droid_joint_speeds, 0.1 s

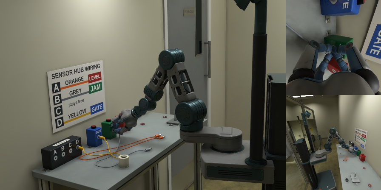R joints 1 29 17 138 -11 -26 33, 660 -187 63, 76 -24 -60, 19 -81 56, 9, tips 0 -19 155, 7 0 151, 0 9 151, -17 0 155. Torso joints 570. Base. Camera 35 1632 683, 24 -94 -22, -97 -24 -4

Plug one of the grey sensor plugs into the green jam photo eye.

[-0.01, 0.01, -0.03, 0.05, 0.00, -0.02, -0.01, 1.00, 0.000, 0.000, 0.000, 0.000, 0.000, 0.000, 0.000, 0.000, 0.000, 0.000, 0.000, 0.000, 0.000, 0.000, 0.000, 0.00]
